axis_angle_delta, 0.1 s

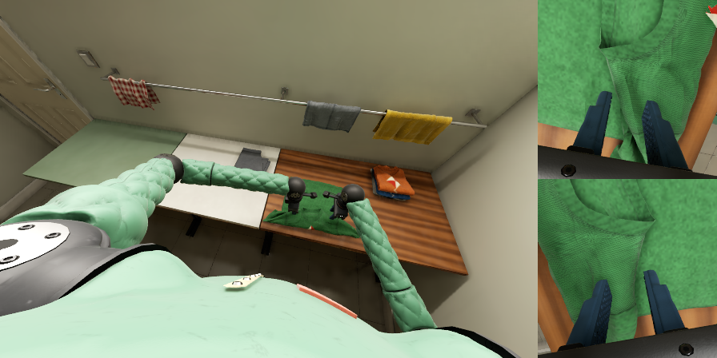R 590 -200 59, 3 12 -99, 100 1 3, 32. L 570 -11 59, 3 -10 -99, -100 -1 -3, 31. Base. Camera 135 17 897, 57 14 -81, 24 -97 0

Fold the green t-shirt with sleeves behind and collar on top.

right position: 0.4 0.7 -0.2; rotation: -0.47 0.88 -0.03 1.7; gripper: 3.4
left position: 0.4 -0.7 -0.3; rotation: -0.04 1.00 0.01 1.6
base: 0.0 0.0 0.0
